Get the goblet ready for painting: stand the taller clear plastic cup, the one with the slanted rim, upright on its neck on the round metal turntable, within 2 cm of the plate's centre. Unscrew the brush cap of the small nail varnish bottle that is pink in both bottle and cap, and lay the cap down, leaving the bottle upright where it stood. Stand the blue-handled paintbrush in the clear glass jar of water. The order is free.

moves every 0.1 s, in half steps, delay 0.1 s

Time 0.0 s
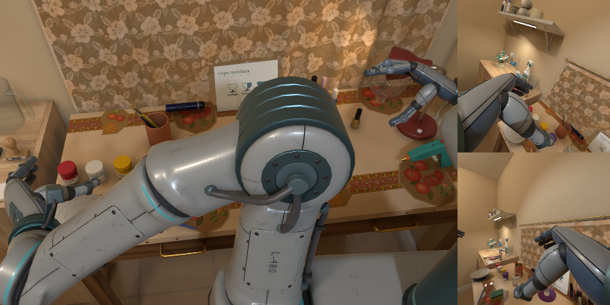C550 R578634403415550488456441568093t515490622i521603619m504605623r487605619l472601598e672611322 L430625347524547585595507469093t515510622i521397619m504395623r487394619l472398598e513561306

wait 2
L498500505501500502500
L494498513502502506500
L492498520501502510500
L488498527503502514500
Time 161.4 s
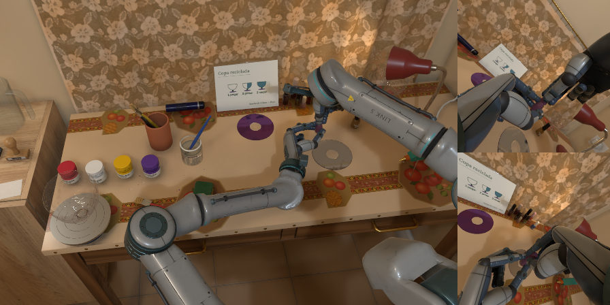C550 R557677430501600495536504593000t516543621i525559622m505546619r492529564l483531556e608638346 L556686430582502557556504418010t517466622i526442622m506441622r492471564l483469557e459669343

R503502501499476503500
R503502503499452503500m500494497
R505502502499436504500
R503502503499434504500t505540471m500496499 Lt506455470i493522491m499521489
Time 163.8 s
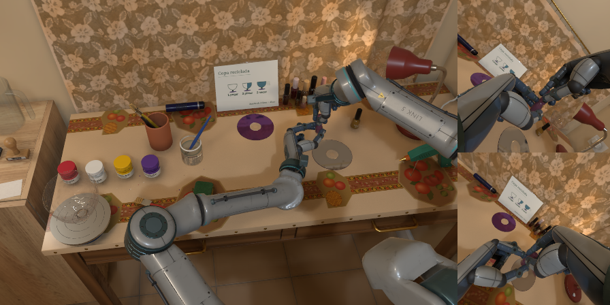C550 R557677430500600494488506599000t520542621i525561623m505543618r493529564l483531556e622642347 L557686429583502556556505417011t516466622i523440622m506440623r492471564l483469557e459669343

Rt497485500i500513500m499520503r499500503l500499504
Rt496483500i500518500m499528503r499501509l499500508
Rt497488501i499509500m501528502l499500506 Li499509497
Ri499497499m503516501l500502509
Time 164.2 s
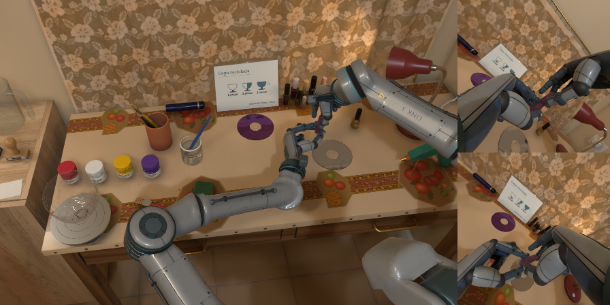C550 R557677430501600495488505599029t517528621i525577624m504566622r492529570l483530562e622642347 L557686429583502556556505417011t514466622i523441622m506439623r492471564l483469557e459669343

Ri499493499m502502501r499502506l500502507 Lt502485495i499505499m500507497
Rt499500500m501495501r499501503l500502506 Lt502486495
Ri500498500r499501503l500501502 Lm499507497
Rl500500502 Lt502487495
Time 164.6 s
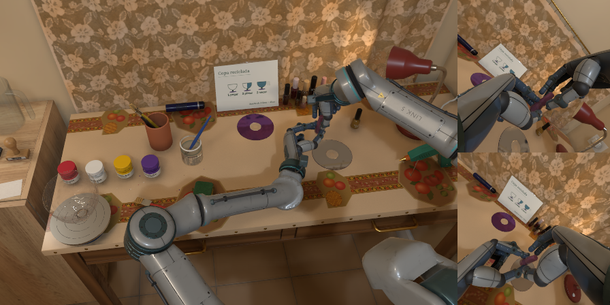C550 R557677430501600494488506599031t516525622i524571623m506572623r491531577l482532569e622642347 L557686429583502556556505417011t514466622i524440622m507438623r492471564l483469557e459669343

Rr500500501
hold
hold
R503500501500504506500
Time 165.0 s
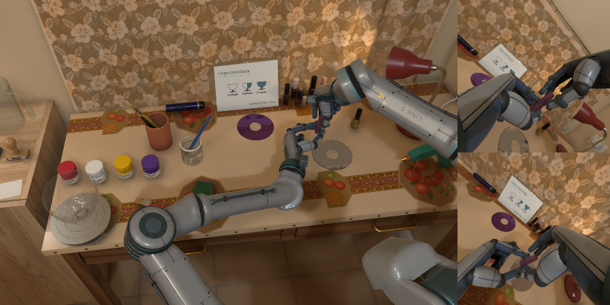C550 R557677430501600494488506599030t515525622i524570623m506570623r491531578l482532570e622642347 L557686429583502556556505417011t514466622i524440622m506438623r492471564l483469557e459669343

R505498502503510514500
R506498500503518522500
R506498498505520526500 Lt503486495
R504498499505522528500
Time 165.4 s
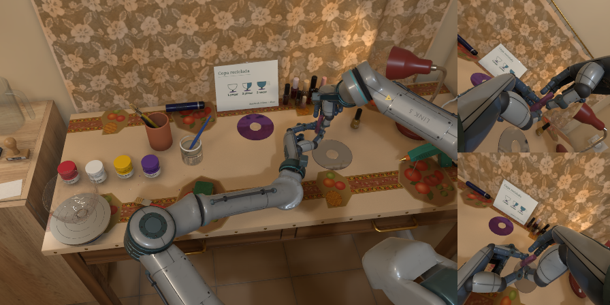C550 R557677430488599497497503600030t515525622i524570623m506570623r491531579l482532570e626643347 L557686429583502556556505417011t514466622i524440622m506438623r492471564l483469557e459669343

R504498499506522530500
R506498498506522530500
R506498498503522528500
R504498499503522528500
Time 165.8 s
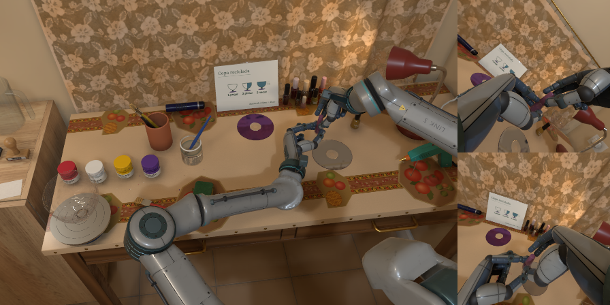C550 R558676430467594505513499599030t515525622i524570623m506570623r491531579l482532570e634645345 L557686429583502556556505417011t515466622i524440622m506439623r492471564l483469557e459669343

R503500497505522528500
R503500497505522528500
R506500498505522528500
R506502498505520528500
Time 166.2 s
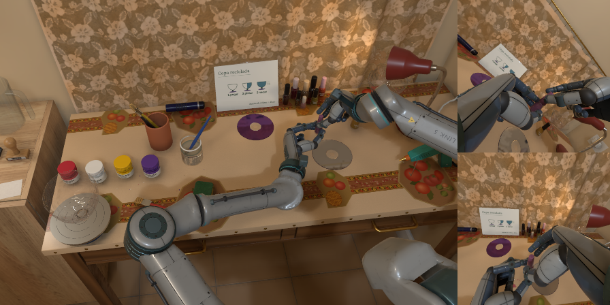C550 R558675430449585515530500596030t515525622i524570623m506570623r491531579l482532570e641647343 L557686429583502556556505417011t515466622i524440622m506439623r492471564l483469557e459669343

R503502497508520529500
R503502497512520528500
R503504497514518527500
R501506497516516528500 Lt504486495
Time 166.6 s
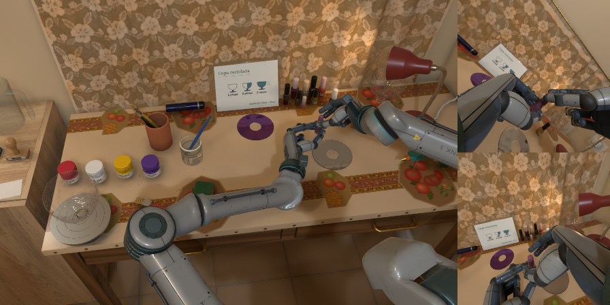C550 R558675430436571530543501590030t515525622i524570623m506570623r491531579l482532570e647650341 L557686429583502556556505417011t515466622i524440622m506439623r492471564l483469557e459669343

R501508497520516527500
R503508497522516526500
R501508497521514524500
R501508497521514524500
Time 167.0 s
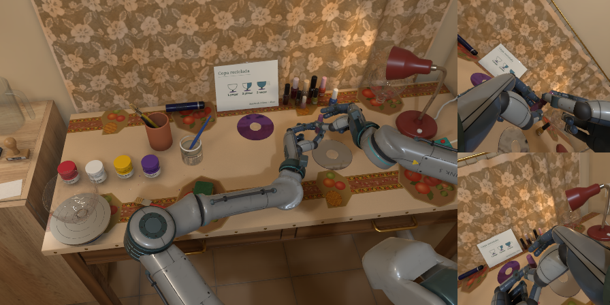C550 R558676430428551547553498585030t515525622i524570623m506570623r491531579l482532570e652653339 L557686429583502556556505417011t516466622i524440622m506439623r492471564l483469557e459669343

R501508497524514526500
R499508498524514526500
R499508498524514526500
R499508498523514524500
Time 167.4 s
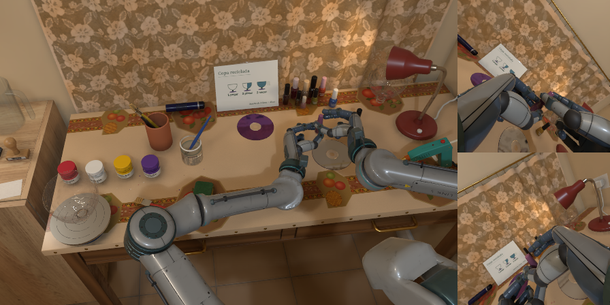C550 R559677430426528561562495578030t515525622i524570623m506570623r491531579l482532570e654658341 L557686429583502556556505417011t516466622i524440622m506439623r492471564l483469557e459669343

R499508498521514524500 Lt501486495
R499506498517512519500
R497504499513508514500
R498500501507504508500
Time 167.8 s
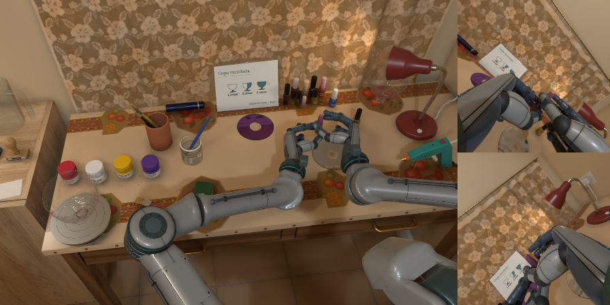C550 R559677430429507570570494571030t515525622i524570623m506570623r491531579l482532570e651661345 L557686429583502556556505417011t515466622i524440622m506439623r492471564l483469557e459669343

hold
hold
R499502498t500505500i500494500m500495500
R499504496
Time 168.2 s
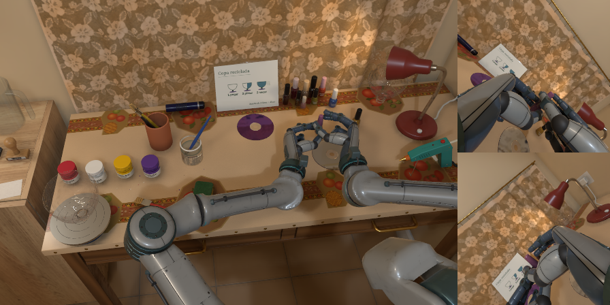C550 R558677430430504571571495570029t515525622i524570623m506570623r491531579l482532570e650662346 L557686429583502556556505417011t515466622i524440622m506439623r492471564l483469557e459669343

Ri500493499m500495500
R500502500t500504500i500493499m500495500
Rt500504500m500495500
Rt500504500m500495500
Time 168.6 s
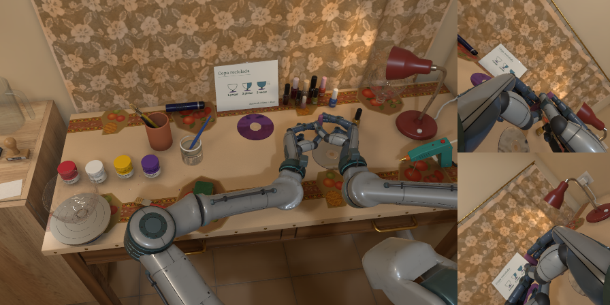C550 R558678429430504571571495570016t515531622i524561623m506563623r491531579l482532570e650662346 L557686429583502556556505417011t515466622i524440622m506439623r492471564l483469557e459669343

Rt500504500i500496499m500495500
Rt499500500i500499500m500499500
Rt500505498i499497499m500497498r500500498l501500500
Rt501512496i498495499m500495497r500499496l501500497
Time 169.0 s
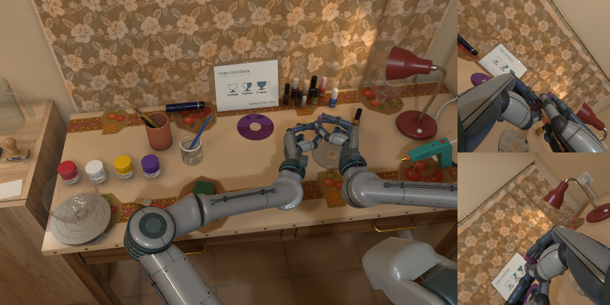C550 R558678429430504571571495570012t515533622i524559622m506561624r491531578l482532570e650662346 L556686429583502556556505417011t515466622i524440622m506439623r492471564l483469557e459669343

Rt502515494i498493498m500492496l502499496
Rr500499496l502499496
Ri499492498m499492497r500499496l502500496
Rt501513495r500499496l501499496
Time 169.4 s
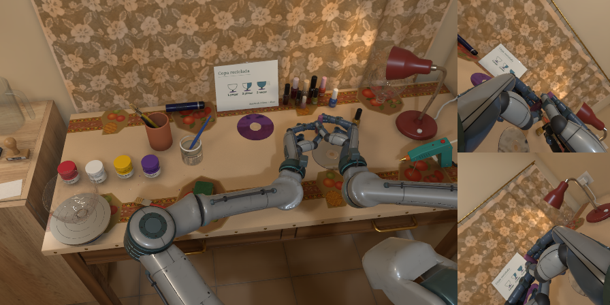C550 R558678429430504571571495570009t516535621i523559622m507560623r491530575l483531566e650662346 L557686429583502556556505417011t515466622i524440622m506439623r492471564l483469557e459669343

Rr500499496l501499496 Lt502489497i499505499m500505498r500500499
Rr500499496l501499496 Lt501496499i500502499m500502499l501500500
Rr500499496 Lt500501500i500499500m500499500r499500500l499500500
Rr500499496 Lt500503500i500497501m500497500r499500500l500500501
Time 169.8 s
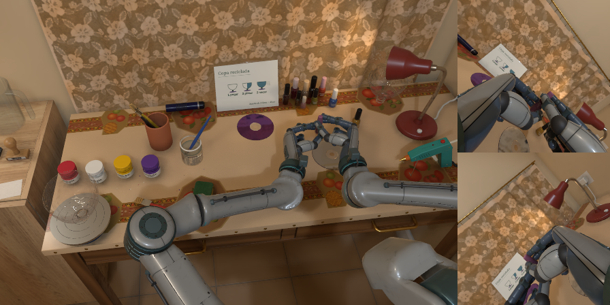C550 R558678429430504571571495570009t515535621i524558622m506560623r492529570l484530560e650662346 L557686429583502556556505417013t515467623i524440622m506438623r492471564l483469557e459669343

Ri499494498r500499496l500501499 Lt500505500i500495501m500495500r499500500l501500500
Lm500496500r501500500l501500500
Lt500502500i500497500m500498500r500500503l500500502
Rt502514495r500500497l500501499 Ll500500509
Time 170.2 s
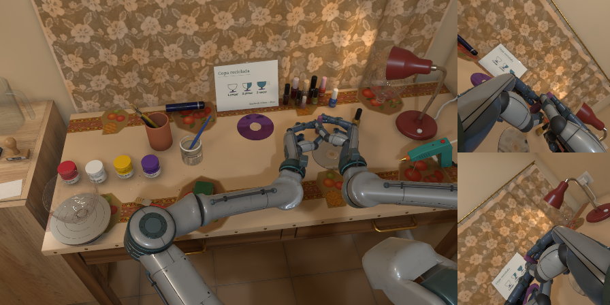C550 R558678429430504571571495570009t515534621i524557622m506560623r492528567l484530558e650662346 L557686429583502556556505417022t515472623i524435623m506434623r492471565l482469557e459669343

Lr499499509l500500506
Ll500499509
Lt500499500r500498506
Rr500501498 L500504500r500499503l500498506
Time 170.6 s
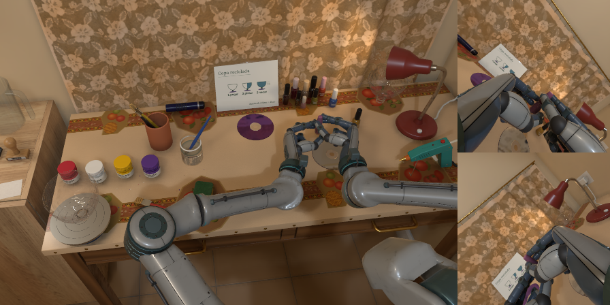C550 R558678429430504571571495570009t515534622i524557622m506560623r492528565l483531556e650662346 L557686429583502556556505417023t515472622i524434623m506434623r491470574l482469566e459669343

L500506500r500499503l500499502
L500506500l500499502
hold
hold
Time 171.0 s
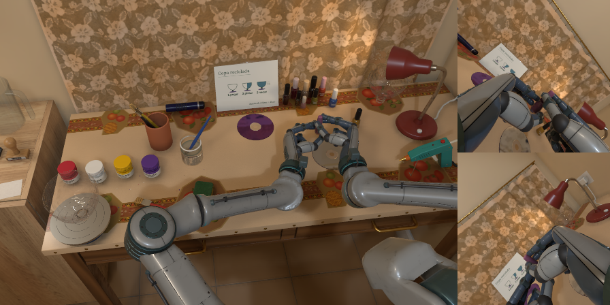C550 R558678429430504571571495570009t515534622i524557622m506560623r492529565l483531556e650662346 L557687429583502556556505417022t515471622i524434623m506434623r491469578l482468569e459669343

Ll501500501
Lt500494500i500507499m500506500
hold
Lt500494500i500506499m500506500
Lt500496498i500501500m500502499
Lt501490496i499503499m500504498r500501497l500500499
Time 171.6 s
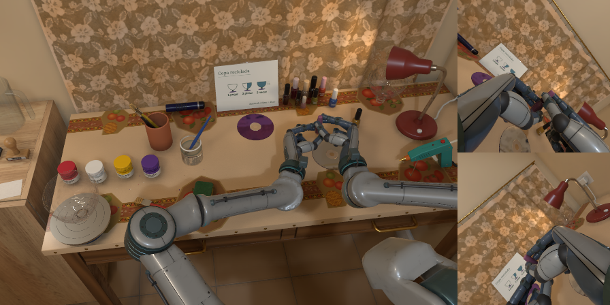C550 R558678429430504571571495570009t515534622i524557622m506560623r492529565l483531556e650662346 L557687429583502556556505417014t515468623i524439623m506438624r491469578l482468570e459669343

Lt502485494i499506499m500507497r500501496l501501496
Lt502484494i499508498m499508496r500501496l502501496
Lr500501496l502500496
Lm499508496r500501496l502500496
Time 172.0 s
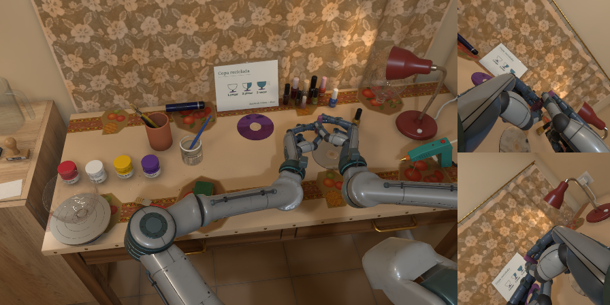C550 R558678429430504571571495570009t515534622i524557622m506559623r492529565l483531556e650662346 L557687429583502556556505417012t515466622i524439622m507438623r491469575l483469567e459669343

Lm500508497r500501496l501501496
Lr500501496l501501496
Rt501511496i499496499m500495498 Lr500501496l500501496
Rt500504499i500499500m500498499 Lt501486495r500501496
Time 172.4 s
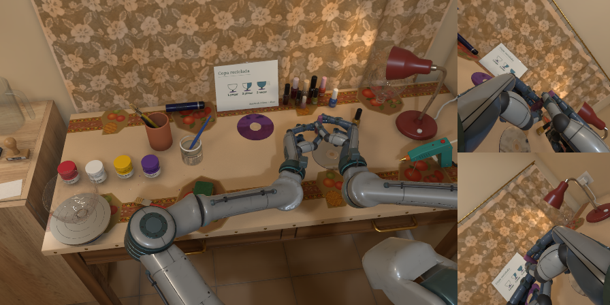C550 R558678429430504571571495570009t515534622i524557622m506559623r492529565l483531556e650662346 L557687429583502556556505417012t515466622i524440622m506438623r492471570l484470560e459669343

Rt500499500i500501500m500501500r499500500 Lr500501496l500500498
Rt500497500i500503501m500503500r500501500 Lr500500496
Rt500497500i500503501m500504500r501500500
Rr500500499 Lr500500497l500499499
Rt500500499i500504501m500501500r500500502l500500502
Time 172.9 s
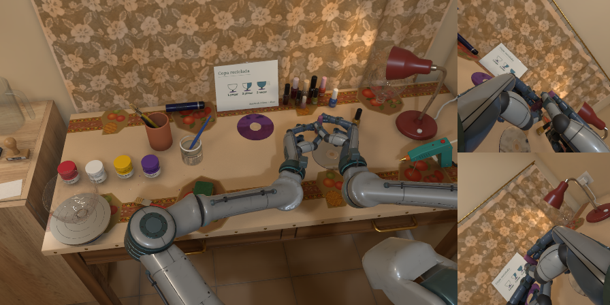C550 R558678429430504571571495570015t515531622i524560622m506562623r492529565l483531556e650662346 L557687429583502556556505417012t515466622i524440622m506438623r492472567l483470558e459669343

Rt500501500r499500505l499500504
Rr499502509l499500507 Lr500499497
Rl500500510
Rm500501500r500502507l500501509
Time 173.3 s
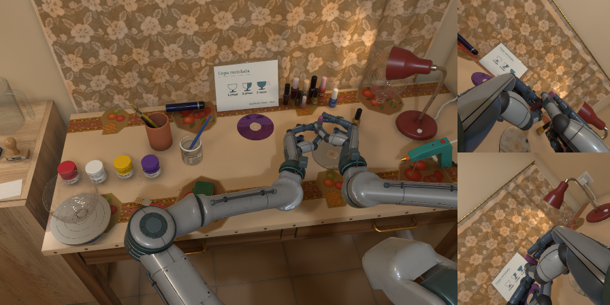C550 R558678429430504571571495570017t515531622i524564623m506564623r492529569l483531559e650662346 L557687429583502556556505417012t515466622i524440622m506438623r492472565l483469556e459669343

R498500501r500501503l500501506
R496500501r500500502
Rr500500501l500501502
hold
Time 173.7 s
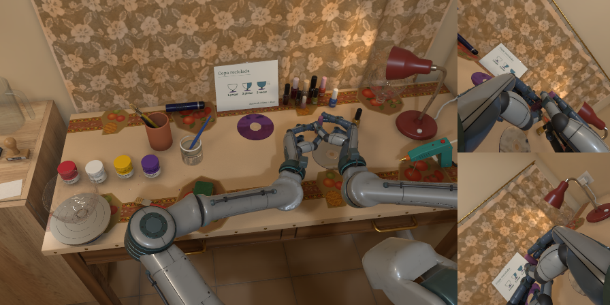C550 R558678430430504571571495570018t515531622i524564623m506564623r491531577l482532569e650662347 L557687429583502556556505417012t515466622i524440622m506438623r492471564l483469556e459669343

hold
Rt500505500i500494499m500495500l500500501
hold
Rt500505500i500494499m500495500
Rt500500499i500499500m500499500
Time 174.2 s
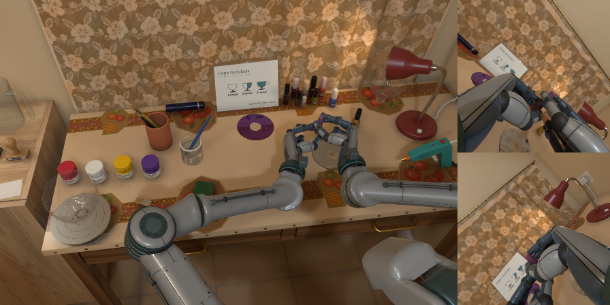C550 R558678430430504571571495570012t515534622i524560622m506561623r492531579l482532570e650662347 L557687429583502556556505417012t515466622i524440622m506438623r492471564l483469556e459669343

Rt501506497i499498499m500497498r500500498l500500499
Rt501512495i499495499m500495497r500499496l501499497
Rt502516494i499493498m500493497l502499496
Rr500499496l502499496
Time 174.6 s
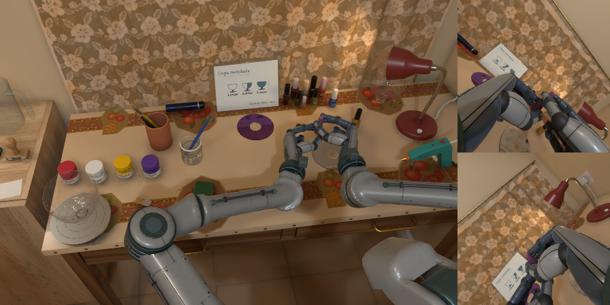C550 R558678430430504571571495570010t515535621i524559622m506560622r492531577l482532569e650662347 L557687429583502556556505417012t515466622i524440622m506438623r492471564l483469556e459669343

Rt501514495m499493497r500499496l502499496
Rr500499496l501499496
Rr500499496l501499496
Rr500499496l501500497
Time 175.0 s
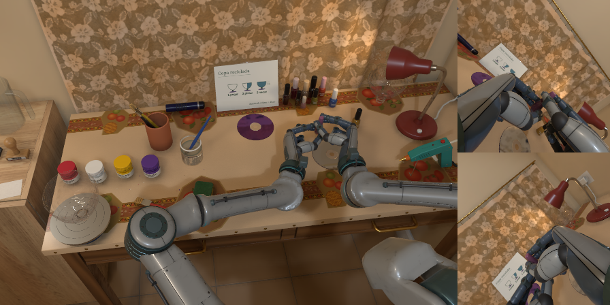C550 R558678430430504571571495570009t515535621i524558622m506560622r492530573l484530563e650662347 L557687429583502556556505417012t515466622i524440622m506438623r492471564l483469556e459669343

Rr500499496l500500497
Rt501507498i499497499m500497499r500500499l500500499
Rt501500500i500501500m501500500r500501502l500500502
Rt500498500i500502500m500502500l500500502
Ri500501500l500500502
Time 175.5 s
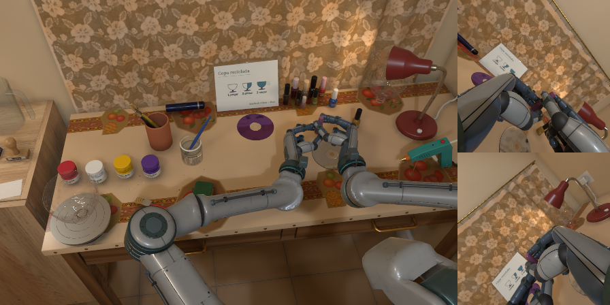C550 R558678430430504571571495570010t516535622i524559622m506561623r492529570l484530560e650662347 L557687429583502556556505417012t515466622i524440622m506438623r492471564l483469556e459669343

R499500498503500503500
R501502497509500507500
R503502497509500507500
hold
